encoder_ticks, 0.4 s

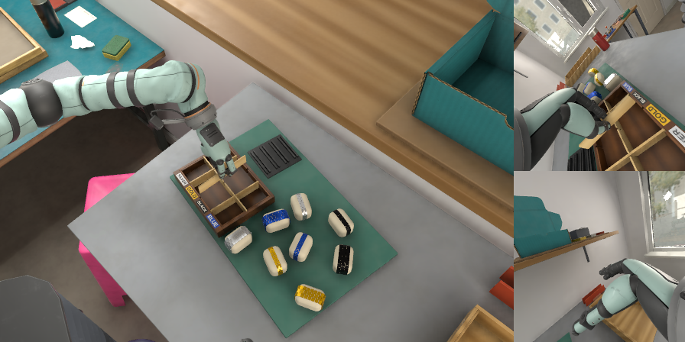R joints -47 111 74 140 -154 68 -48, 451 -254 400, 69 56 -45, 67 -73 12, 81, tips 13 -10 103, 18 89 104, 3 90 105. L joints 46 49 -30 85 116 -84 -27, 530 199 73, 2 -8 -100, -23 97 -9, 0, tips 13 -32 104, 18 -43 105, 3 -43 105. Torso joints 250. Base. Camera 406 -331 863, 20 52 -83, 90 -43 -6
1517,3314,2890,3642,291,2826,1502,81,13,-10,103,18,89,104,3,90,105,2574,2605,1704,3016,3367,1093,1746,0,13,-32,104,18,-43,105,3,-43,105,250,0,0,2048

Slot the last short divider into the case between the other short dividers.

1517,3314,2890,3643,291,2827,1502,81,13,-10,103,18,89,104,3,90,105,2578,2592,1697,2988,3389,1065,1699,0,14,-46,99,16,-34,102,4,-38,103,250,0,0,2048
